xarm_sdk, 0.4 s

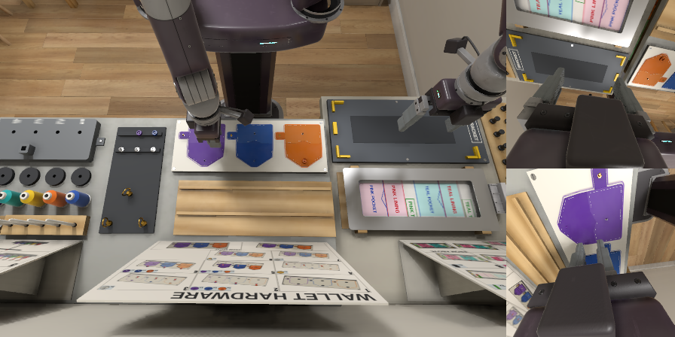R 364 -62 67, 0 2 -100, -100 0 0, 25. L 378 412 177, 0 0 -100, 0 -100 0, 94. Base. Camera 654 41 682, -32 -1 -95, -1 100 0
right.set_servo_cartesian([363.7, -61.5, 67.2, -179.9, 0.9, -89.7])
right.set_gripper_position(222)
left.set_servo_cartesian([378.4, 411.8, 177.1, 179.8, 0.1, 0.0])
left.set_gripper_position(850)
base.move(0.0, 0.0, 0.0)

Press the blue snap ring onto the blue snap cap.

right.set_servo_cartesian([343.2, -163.7, 66.3, -180.1, 0.3, -89.7])
left.set_servo_cartesian([378.2, 411.7, 177.2, 179.9, 0.1, 0.0])
base.move(0.1, 0.2, 0.0)
